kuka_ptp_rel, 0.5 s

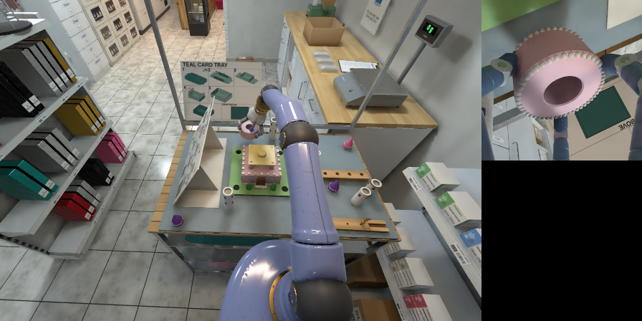R joints -2 64 10 44 7 53 -42, 769 131 119, 30 27 -91, 66 63 40, 88, tips 0 -55 147, 45 24 147, -45 24 147. Torso joints 587. Base. Camera 17 154 757, 64 2 -77, 3 -100 0

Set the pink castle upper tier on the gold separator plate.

PTP_REL {A1 4.68, A2 -20.95, A3 2.10, A4 27.45, A5 1.42, A6 -5.30, A7 -2.42}
GRIP(73.3)
SET_index({index_x 1.2, index_y -1.3, index_z 0.1})
